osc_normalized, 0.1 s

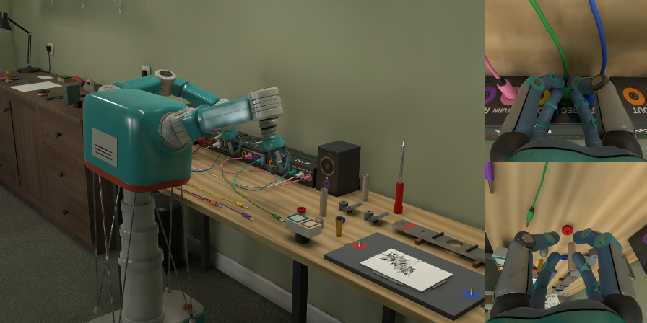R 346 -402 895, 9 -27 -96, 90 -40 20, 28, tips 0 -21 123, 21 0 123, 0 21 123, -21 0 123. L 552 119 798, 30 2 -95, -70 68 -20, 12, tips 0 10 121, 11 0 122, 0 -15 124, -14 0 124. Base. Camera -1074 -1942 1611, 60 74 -31, 78 -63 0

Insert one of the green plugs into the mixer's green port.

[0.000, 0.000, 0.000, 0.000, 0.000, 0.000, 0.55, 0.000, 0.000, 0.000, 0.000, 0.000, 0.000, 0.000, 0.000, 0.000, 0.000, 0.000, 0.000, 0.000, 0.000, 0.000, 0.000, 0.000, 0.000, 1.00, 0.000, 0.000, 0.000, 0.000, 0.000, 0.000, 0.000, 0.000, 0.000, 0.000, 0.000, 0.000, 0.000, 0.000, 0.000]
